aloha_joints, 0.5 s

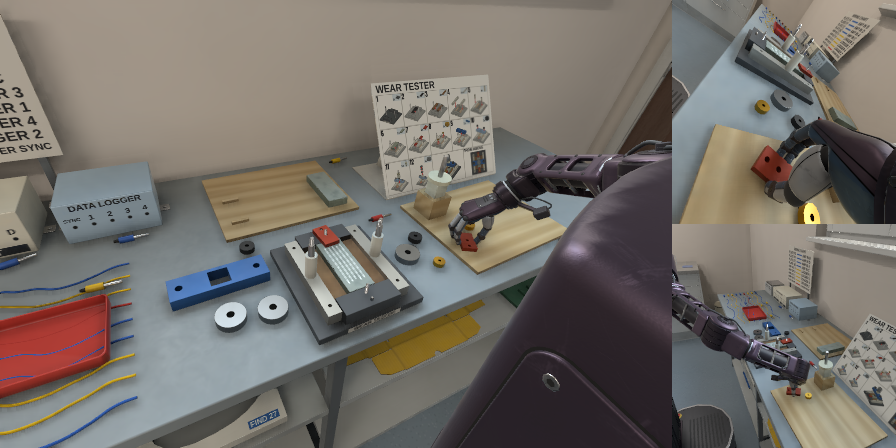R joints 61 58 -90 41 141 -64 -101, 480 -424 21, 0 0 -100, 47 88 0, 29, tips 13 17 104, 20 58 105, 5 58 105, -9 35 47, -18 35 43. Torso joints 713. Base. Camera 82 148 514, 69 -39 -61, -44 -90 7
[1.073, 1.020, -1.573, 0.719, 2.462, -1.111, -1.766, 0.36, 0.013, 0.017, 0.104, 0.020, 0.058, 0.105, 0.005, 0.058, 0.105, -0.009, 0.035, 0.047, -0.018, 0.035, 0.043, 0.713, 0.000, 0.000, 0.000]

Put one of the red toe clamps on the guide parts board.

[1.074, 1.026, -1.573, 0.733, 2.461, -1.101, -1.753, 0.58, 0.013, 0.007, 0.105, 0.020, 0.071, 0.106, 0.005, 0.070, 0.105, -0.009, 0.034, 0.047, -0.018, 0.035, 0.044, 0.713, 0.000, 0.000, 0.000]
